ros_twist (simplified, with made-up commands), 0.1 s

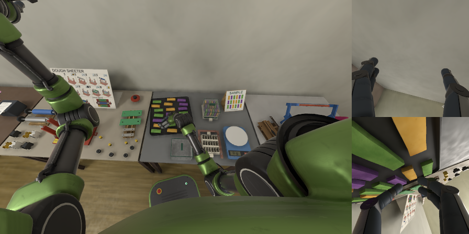R 537 -21 51, 25 70 -67, -83 51 22, 31, tips 0 -25 145, 12 23 147, -12 23 147. L 714 346 728, 94 17 28, 26 16 -95, 126, tips 0 75 145, 12 -74 147, -12 -74 147. Base. Head -14 57. Camera 102 -16 781, 53 -13 -84, -24 -97 0

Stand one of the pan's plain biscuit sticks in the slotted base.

right_twist: {linear: {x: 0.005, y: -0.002, z: -0.069}, angular: {x: 0.00, y: 0.00, z: 0.00}}
right_gripper: {position: 0.031}
right_thumb: {thumb_x: 0.000, thumb_y: 0.000, thumb_z: 0.000}
right_index: {index_x: 0.000, index_y: 0.000, index_z: 0.000}
right_middle: {middle_x: 0.000, middle_y: 0.000, middle_z: 0.000}
left_twist: {linear: {x: 0.000, y: 0.000, z: 0.000}, angular: {x: 0.00, y: 0.00, z: 0.00}}
left_gripper: {position: 0.126}
left_thumb: {thumb_x: 0.000, thumb_y: 0.000, thumb_z: 0.000}
left_index: {index_x: 0.000, index_y: 0.000, index_z: 0.000}
left_middle: {middle_x: 0.000, middle_y: 0.000, middle_z: 0.000}
cmd_vel: {linear: {x: 0.000, y: 0.000}, angular: {z: 0.00}}
head: {pan: 0.00, tilt: 0.00}
